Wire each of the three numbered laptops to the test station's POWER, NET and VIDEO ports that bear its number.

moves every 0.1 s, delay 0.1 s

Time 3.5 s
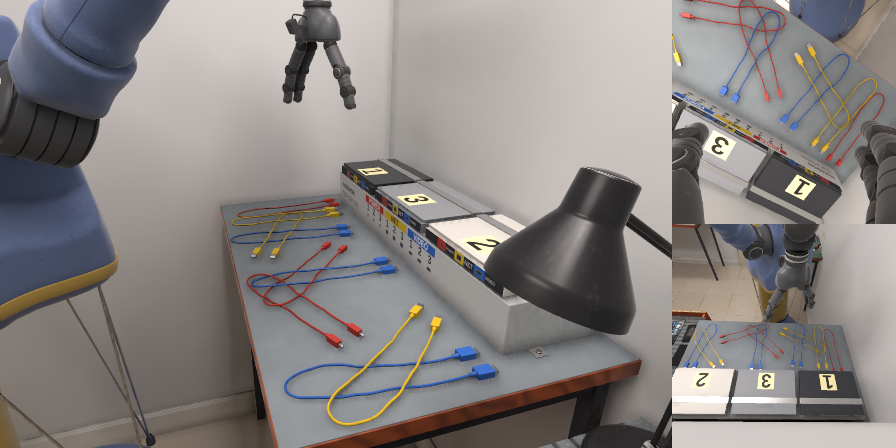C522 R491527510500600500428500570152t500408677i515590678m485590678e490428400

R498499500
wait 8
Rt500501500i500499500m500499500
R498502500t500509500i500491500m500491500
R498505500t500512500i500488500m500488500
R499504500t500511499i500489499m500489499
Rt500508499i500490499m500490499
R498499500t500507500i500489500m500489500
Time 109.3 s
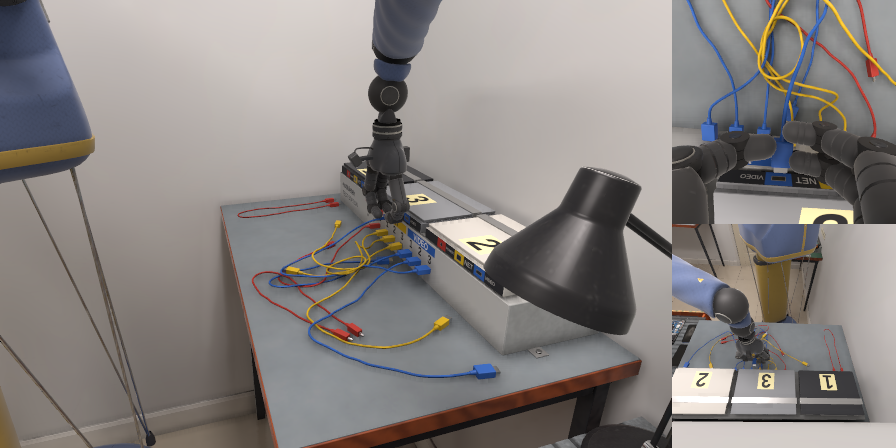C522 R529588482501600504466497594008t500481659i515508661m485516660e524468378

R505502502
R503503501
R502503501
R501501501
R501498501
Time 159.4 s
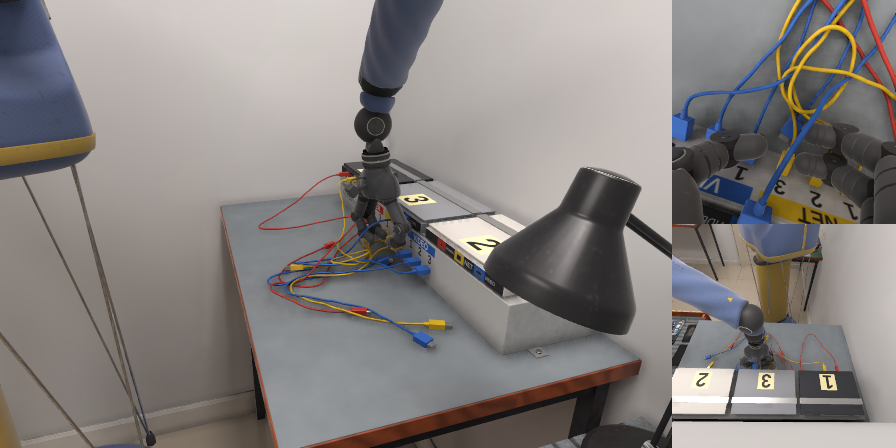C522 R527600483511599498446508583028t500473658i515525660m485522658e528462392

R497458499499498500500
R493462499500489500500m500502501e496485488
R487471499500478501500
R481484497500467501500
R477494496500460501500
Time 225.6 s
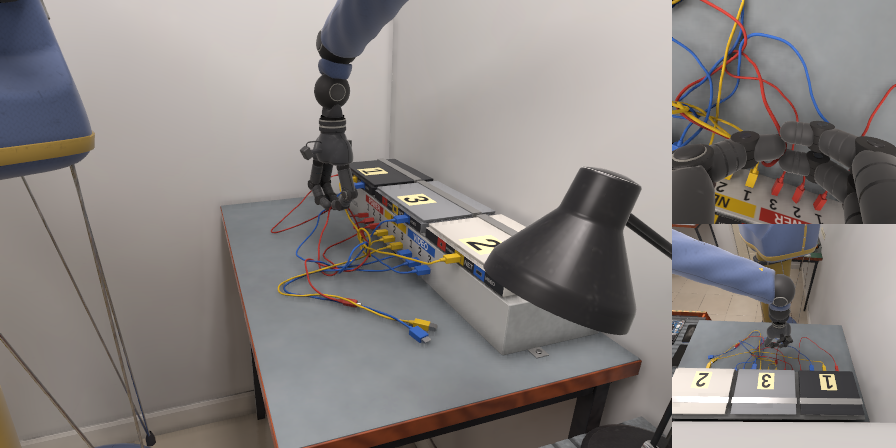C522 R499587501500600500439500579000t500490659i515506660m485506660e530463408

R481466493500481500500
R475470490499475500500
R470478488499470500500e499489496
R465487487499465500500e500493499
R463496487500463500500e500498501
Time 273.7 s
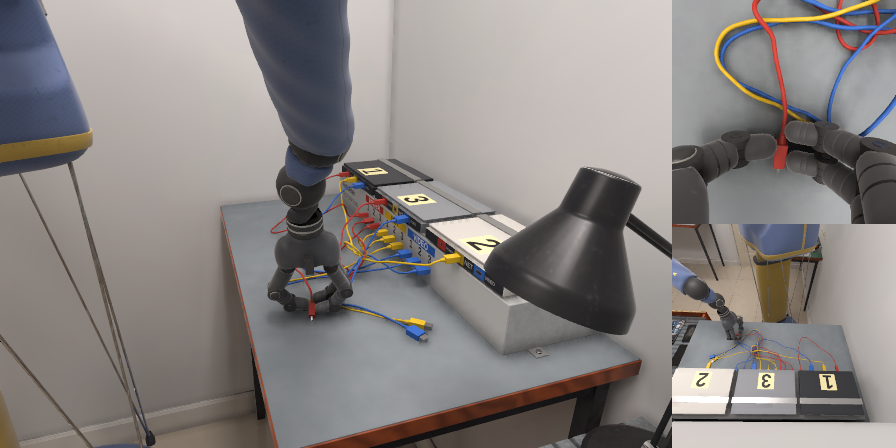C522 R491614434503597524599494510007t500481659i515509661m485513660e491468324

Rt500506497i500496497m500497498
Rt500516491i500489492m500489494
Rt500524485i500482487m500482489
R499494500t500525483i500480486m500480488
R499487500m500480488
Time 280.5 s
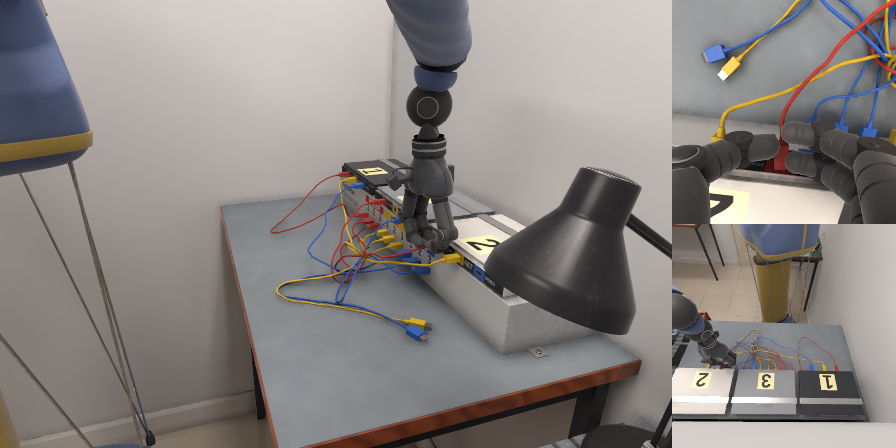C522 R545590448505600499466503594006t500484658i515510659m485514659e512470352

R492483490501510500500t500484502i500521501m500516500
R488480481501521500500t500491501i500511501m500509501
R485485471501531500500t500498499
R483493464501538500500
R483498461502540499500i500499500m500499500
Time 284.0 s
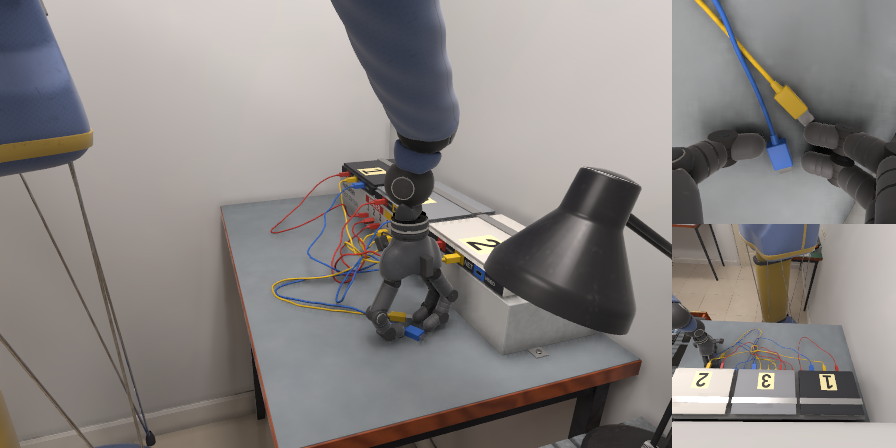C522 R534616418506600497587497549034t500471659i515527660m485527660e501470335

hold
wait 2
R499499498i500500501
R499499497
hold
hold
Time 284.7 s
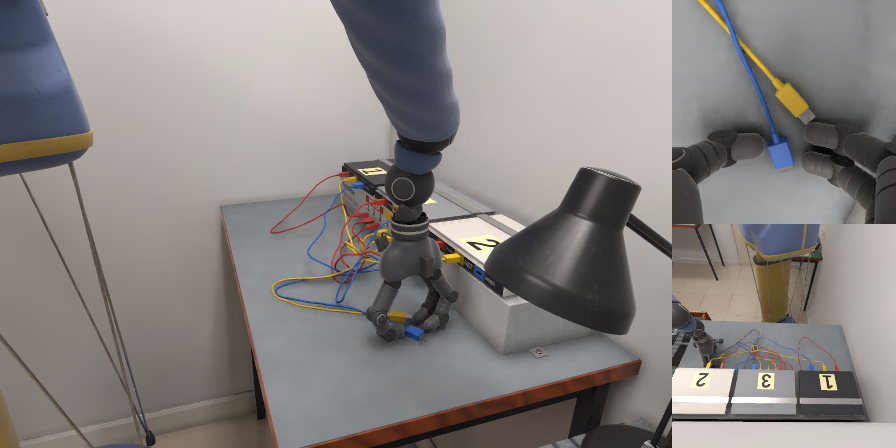C522 R534616417506600497587497549034t500471659i515528661m485527660e501470335

Ri500500499
hold
Rt500504500i500495499m500496500
Rt500505500i500495500m500495500
Rm500495500
Rt500503500i500495500m500495500
Rt500503500i500495500m500495500
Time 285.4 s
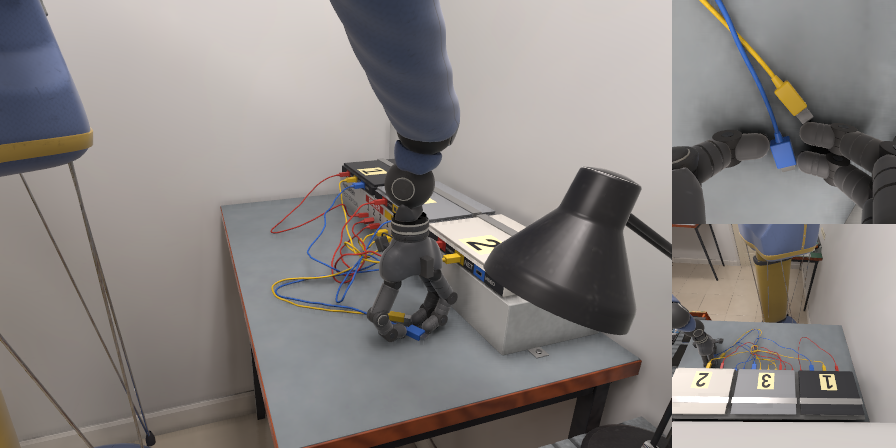C522 R534616417506600497587497549025t500475659i515523660m485523660e501470335

Rt500498500i500495500m500499500
Ri500495500m500501500
Ri500495500
Ri500495500
Ri500495500
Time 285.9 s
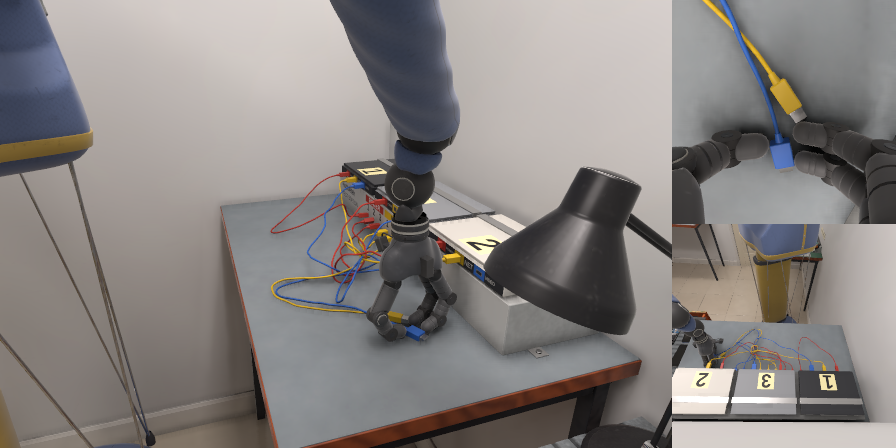C522 R534616417506600497587497549023t500474659i515516660m485522660e501470335

Ri500495500
Ri500495500
Ri500495500
Rt500506498i500498498m500496498
Rt500513495i500494496m500491496
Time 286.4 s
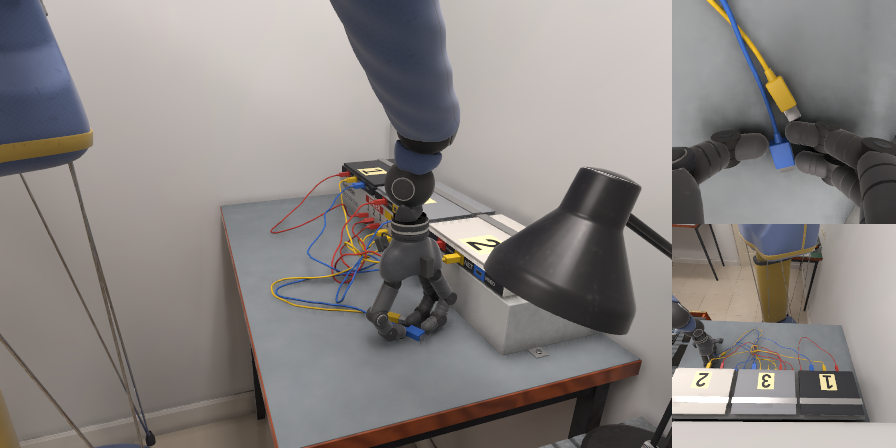C522 R534616417506600497587497549020t500474659i515510660m485522660e501470335

Rt500515494i500492495m500489495
R498497500
R498490499t500513494i500490495m500489495
R496482498500499500500t500515492i500488494m500486494
R490471492500494500500t500517490i500486492m500485493
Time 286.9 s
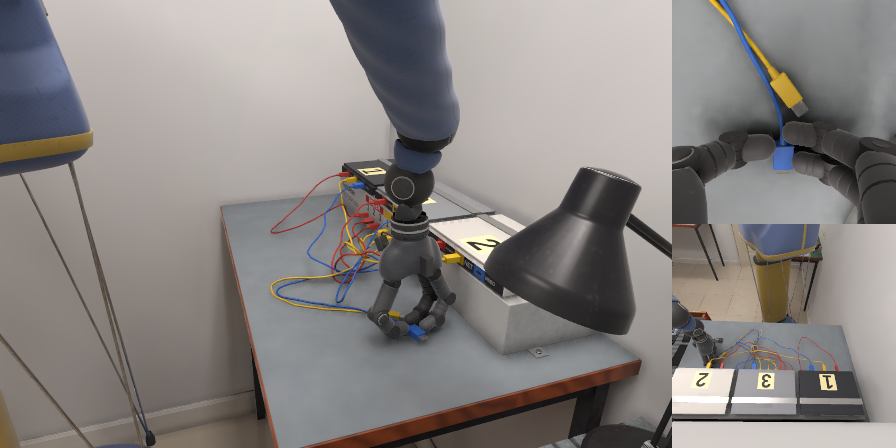C522 R534614417506600497587497549010t500481658i515508659m485518659e499469333

R486464486500488500500t500518490i500485492m500484493
R487463485500477500500t500519488i500484491m500483492
R490467488499467500500t500522487i500482490m500482491
R495473492499462500500t500524484i500480488m500479489e481495482
R500478497499461500500t500525483i500480487e484498486
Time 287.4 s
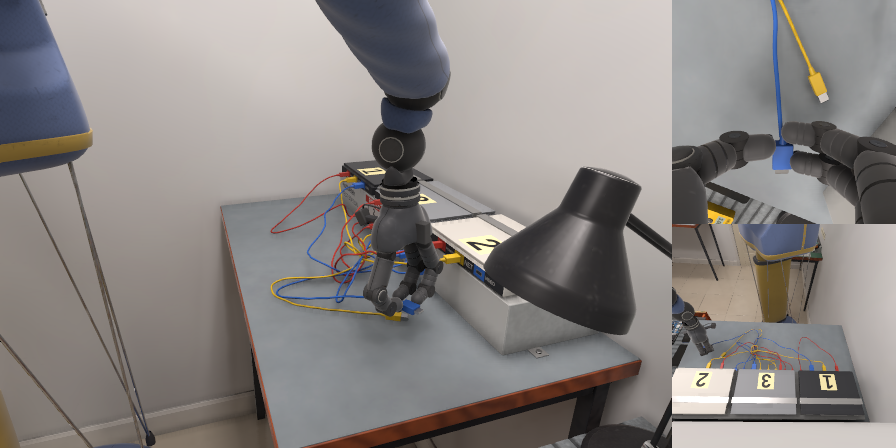C522 R529598411507600499566496575009t500481658i515507659m485517659e489464322

R503481499499460500500t500526482i500479486m500478488e489499490
R504483501500459500500
R504484501500459500500
R503484500500461500500
R502486501500469500500t500526481i500478485m500477487
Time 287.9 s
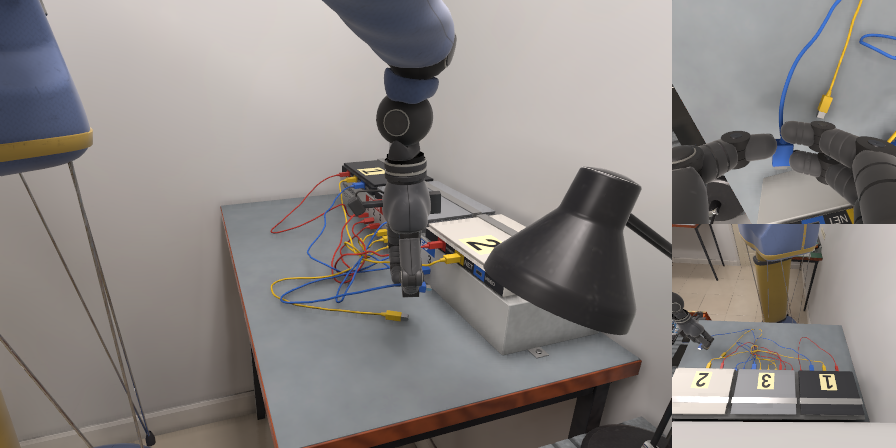C522 R531588410506600504491497600007t500482659i515506660m485516661e483463316

R501490501500478499500
R500495501500489499500
R499498500
hold
hold
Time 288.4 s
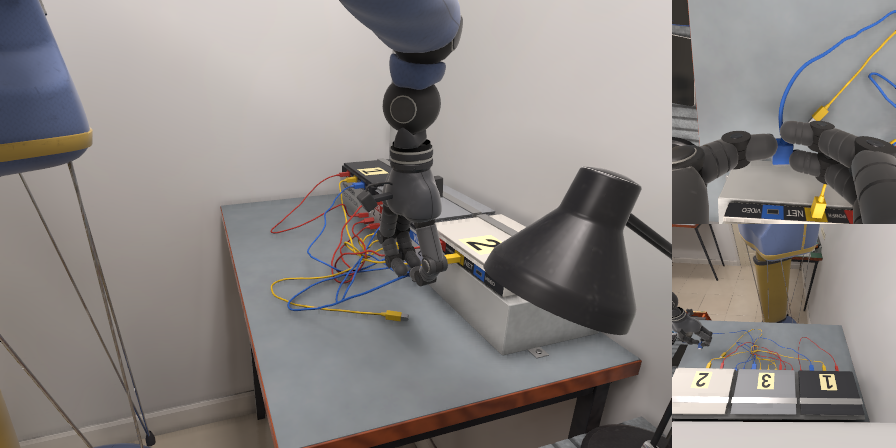C522 R532585410506600506464497593007t500482659i515506661m485516661e482462315

R512495504
R526494509500500501500
R533502512
R531511511
R518509507
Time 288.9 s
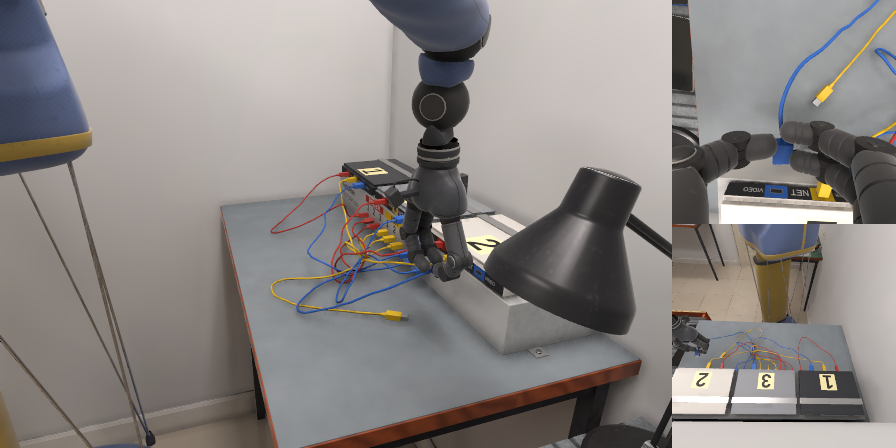C522 R544587414504600506465496593007t500482659i515506661m485516661e490464322

hold
hold
hold
hold
hold
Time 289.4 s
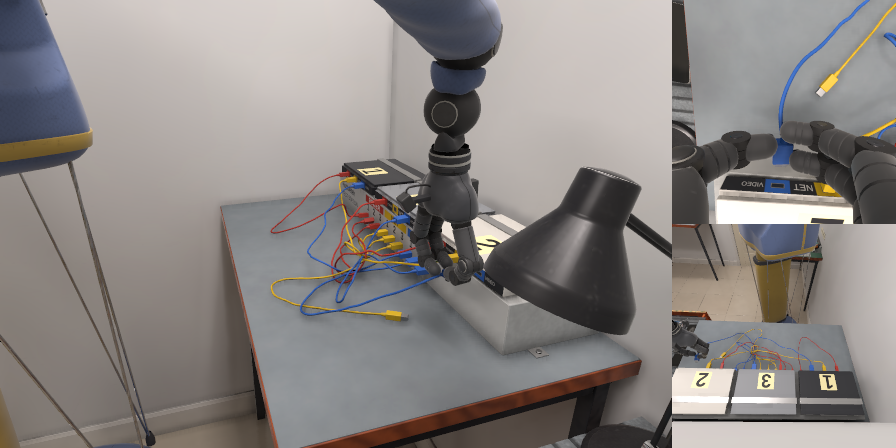C522 R546587415505600506465496593007t500482659i515506661m485516661e491464323

R500499501
hold
hold
R498498500
hold
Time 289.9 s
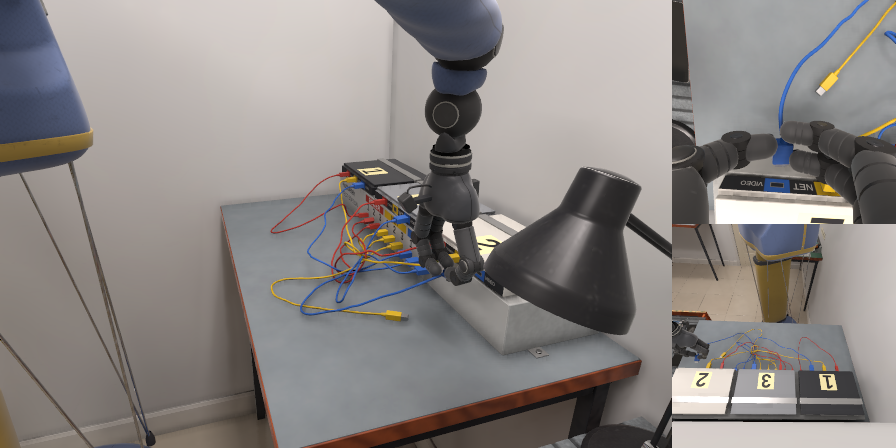C522 R546588415505600506465496593007t500482659i515506661m485516661e491464324

hold
R501499501503500496500
R504499501506501492500e484499485
R505498501507502490500t500525483i500479486m500478487
R505498501507502490500t500527481i500478485m500476486
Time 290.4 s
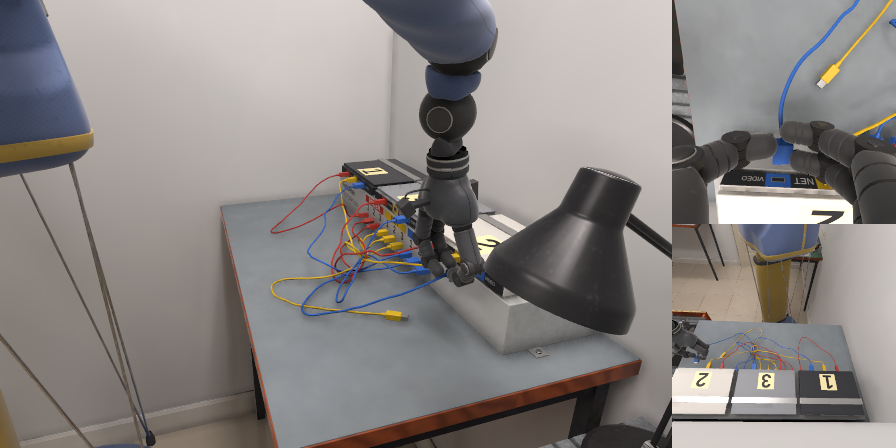C522 R548588416514598512466493594006t500482659i515506661m485516661e486464319

R505499502507502491500
R505500502506502491500i500477484m500476485
R505501503504501494500m500475485
R504502502
R504503501
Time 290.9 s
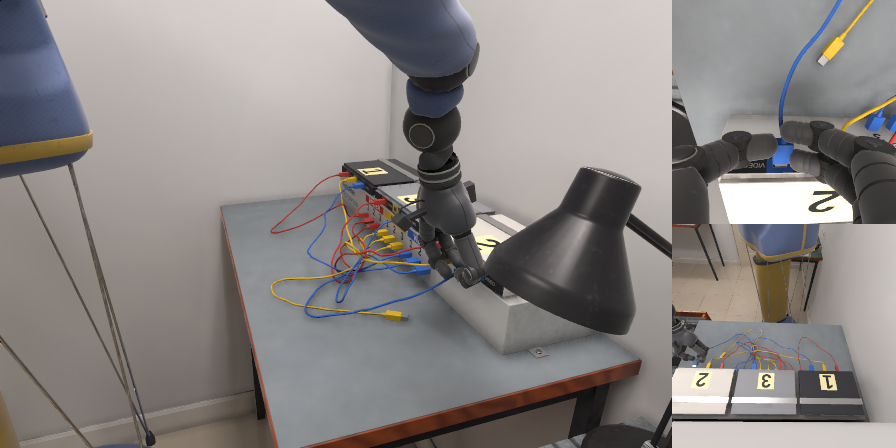C522 R552589417525595519467490594006t500482660i515506661m485516662e482462315

R503503501501499499500
R501501501
R501499501t500525482i500479485m500477486
R502499501t500528480i500477483m500475484
R503499501
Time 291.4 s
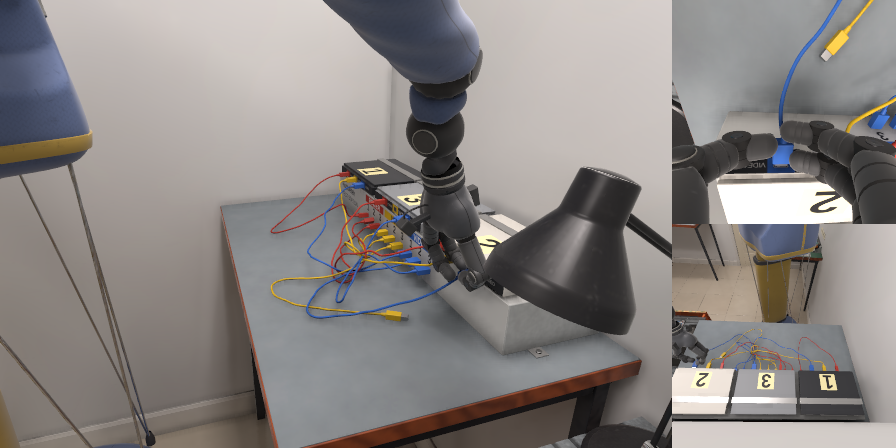C522 R553590417526594520466489594006t500482660i515506662m485516662e482462315

hold
hold
R502499501502500501500
R503499501503500501500
R503499502499500500500
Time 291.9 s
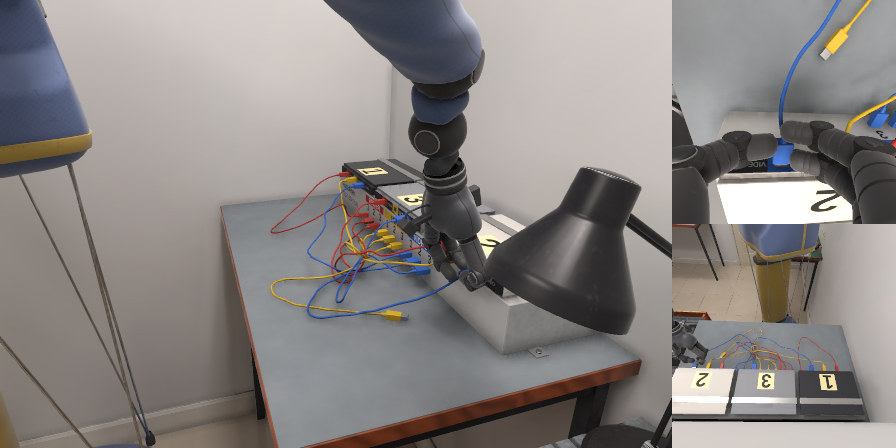C522 R553590418525594522466487593006t500482660i515506662m485516662e482462315

R503498502494500498500
R504499503496500499500
R506499503501500500500
R507499503
R508499503501501500500
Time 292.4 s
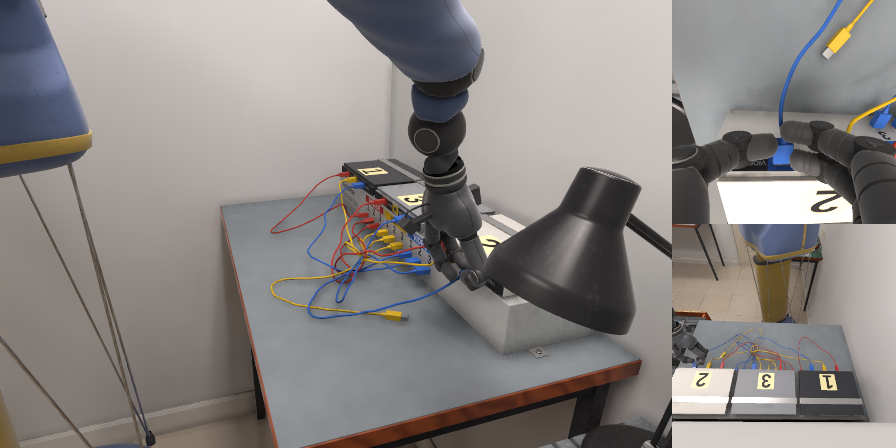C522 R554590418526595520466490594006t500483660i515506662m485516662e483462316

hold
hold
R504499502503500501500
R504499502504500502500
R504499502498500502500
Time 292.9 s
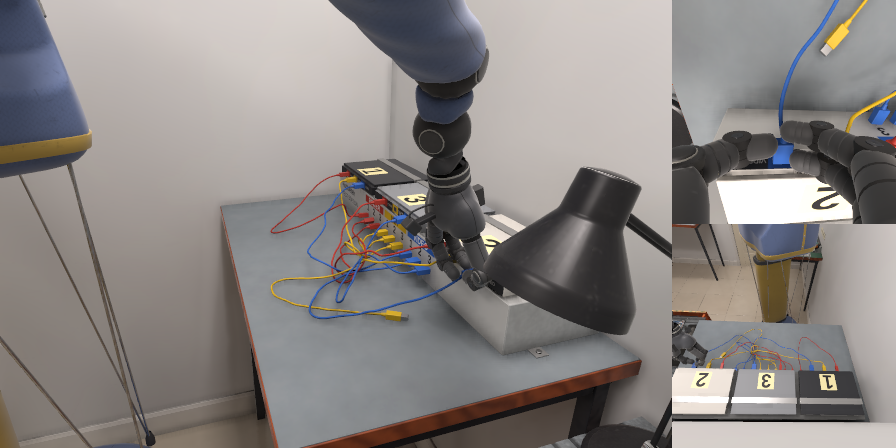C522 R555590418524594523467486593006t500482660i515506662m485516662e482462315

R504498503491500502500
R505498504494500502500
R506499503501500502500
R506499502
R506499502502501499500
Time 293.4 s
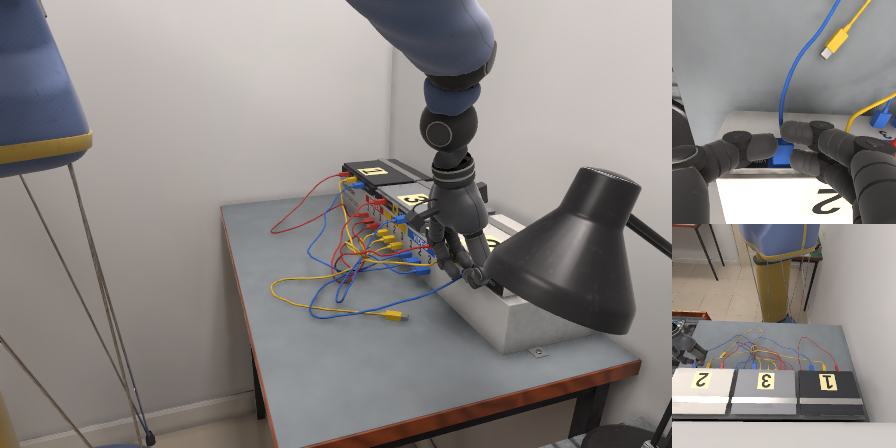C522 R555589418521596518467490594006t500483660i515506662m485516662e485463318

hold
hold
R502499501t500527481i500477484
R499497500t500519486i500487489m500483489
R497494500t500504495i500506496m500498495
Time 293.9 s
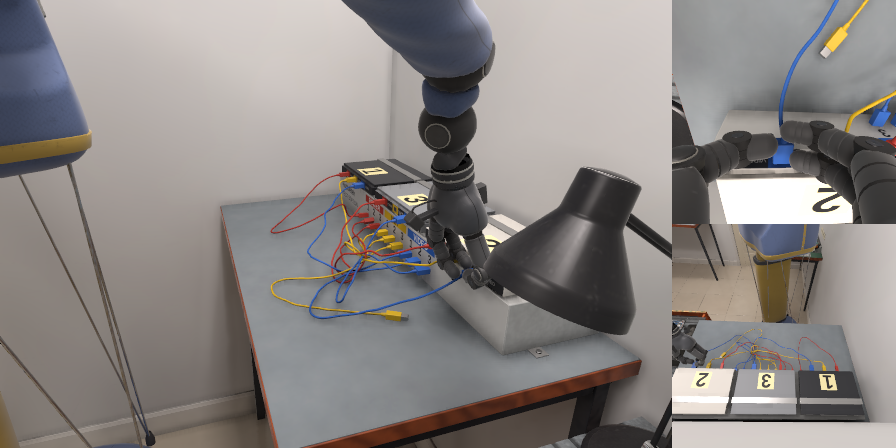C522 R555589418522596519467489594006t500483660i515506662m485516662e485463318

R495489500t500492498i500517498m500508498
R489479501498500502500t500489499i500519499m500510498
R480473502495500504500t500488501i500516501m500510500
R470481509493501506500t500495500i500508500m500505500
R462493516493502507500t500499500i500502500m500501500
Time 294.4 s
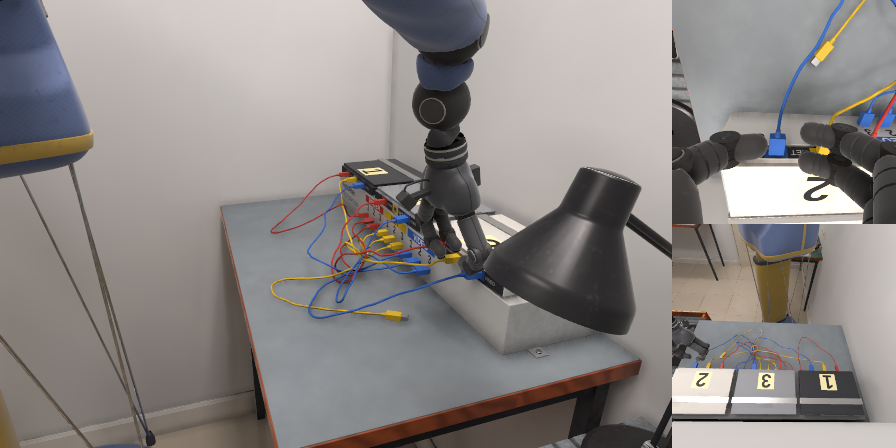C522 R549581418519597515468492594032t500472659i515526660m485526660e484462316

R458502520493503507500t500501500
R457507520493503506500
R461513519494503505500
R467519516495502505500
R478525509497501503500
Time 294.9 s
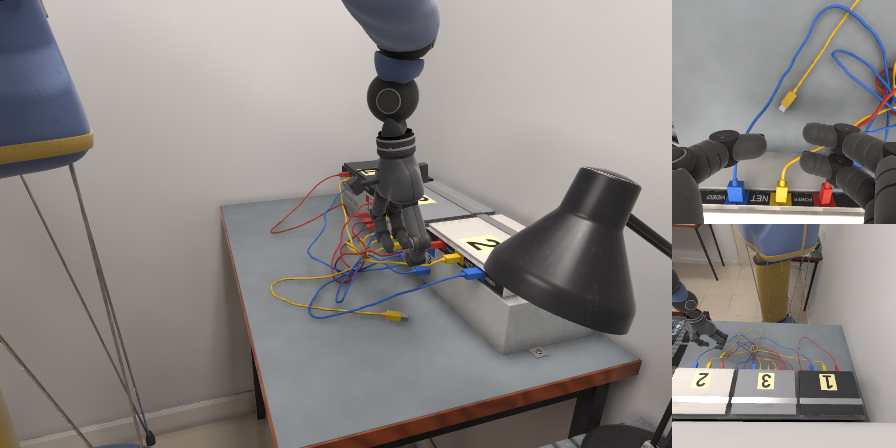C522 R529585427510599503473500596032t500472658i515526660m485526660e493465326

R490529503
R496524500
R498516500500500501500
R499507501
hold
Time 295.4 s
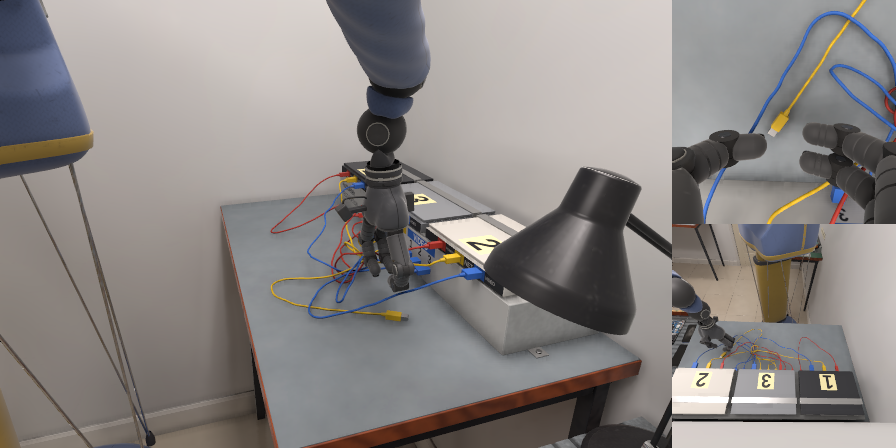C522 R525598429507600501474501596031t500472658i515526660m485526660e499468332

R498498500
hold
hold
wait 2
R498498500
hold
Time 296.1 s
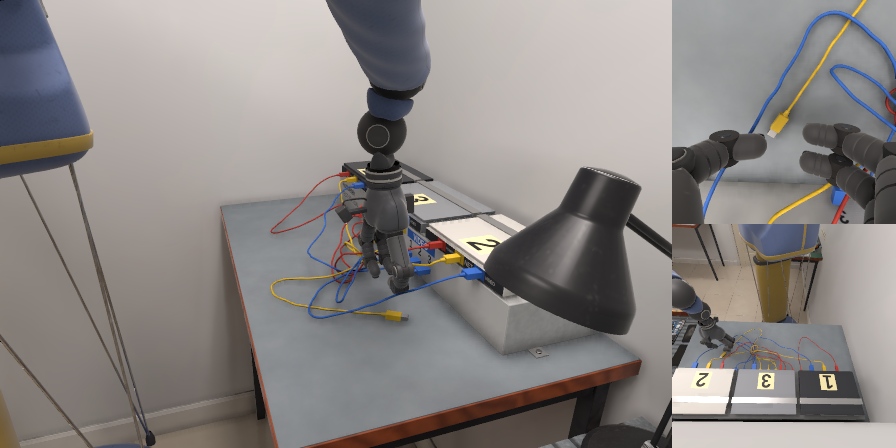C522 R525598429507600501474501596031t500472658i515526660m485526660e499468333

hold
hold
R498502506498502500500
R498506511497504500500
R499510508498504500500
R499512502
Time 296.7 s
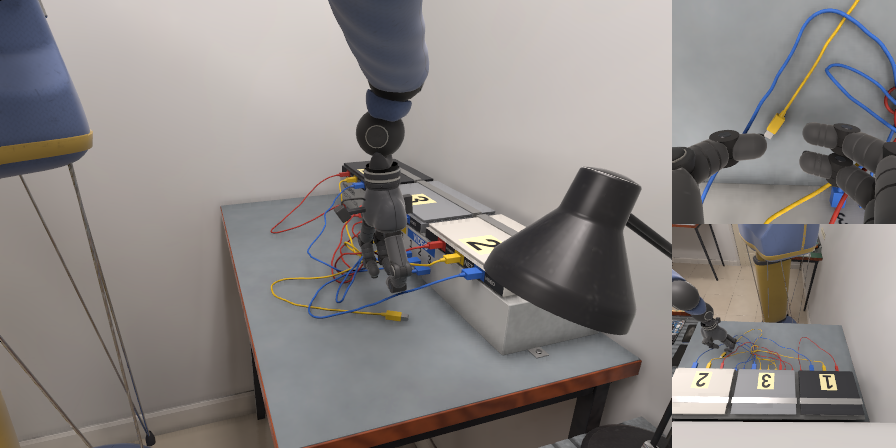C522 R525600432507600498477503597031t500472658i515526660m485526660e503471337

R499513495
R499514492
R499516492
R499517495
R499517498
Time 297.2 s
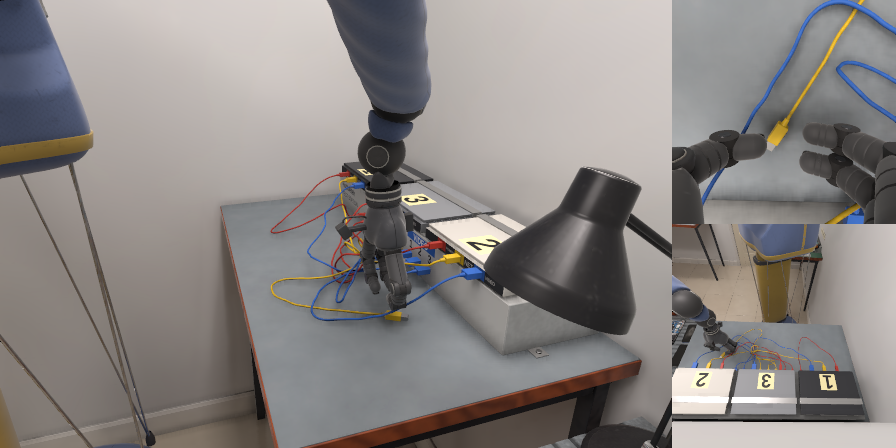C522 R525607429507600498478504598031t500472658i515526660m485526660e503472337

R499516500
R499512501
R498508499
hold
hold
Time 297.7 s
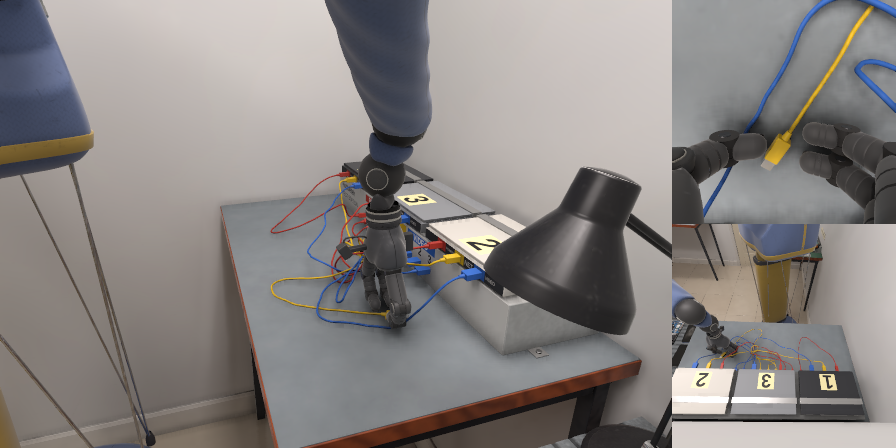C522 R525616429507600498478504597031t500472658i515526660m485526660e504474340

hold
Rt500505500i500495500m500495500
hold
Ri500495500m500495500
Rt500503500i500495500m500495500
